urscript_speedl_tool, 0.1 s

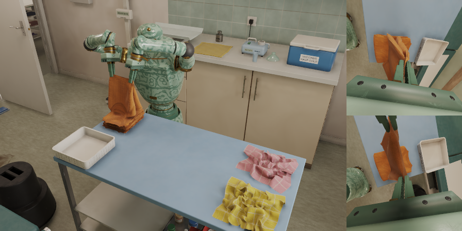R -362 707 1607, 6 91 -41, -48 -33 -81, 5. L -245 714 1536, -26 94 -22, -48 -33 -81, 6. Base. Camera 1001, -1 52 85, 100 2 0

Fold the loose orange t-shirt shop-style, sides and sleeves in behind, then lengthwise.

speedl(in_tool([0.007, 0.017, -0.017, 0.05, 0.02, 0.04]), a=5) # right
rq_move(255) # right
speedl(in_tool([-0.001, 0.013, -0.024, 0.06, 0.00, 0.04]), a=5) # left
rq_move(239) # left
set_base([0.000, 0.000, 0.00])
